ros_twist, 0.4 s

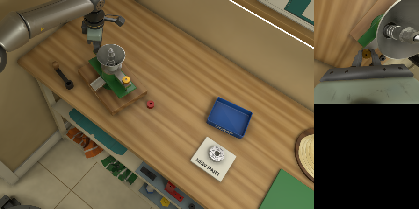R 737 86 148, 0 0 -100, -79 -61 0, 27. Base. Camera 228 -472 1052, 44 23 -87, 60 -79 10

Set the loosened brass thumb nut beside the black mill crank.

twist: {linear: {x: 0.000, y: 0.000, z: 0.000}, angular: {x: 0.00, y: 0.00, z: 2.12}}
gripper: {position: 0.000}
cmd_vel: {linear: {x: 0.000, y: 0.000}, angular: {z: 0.000}}
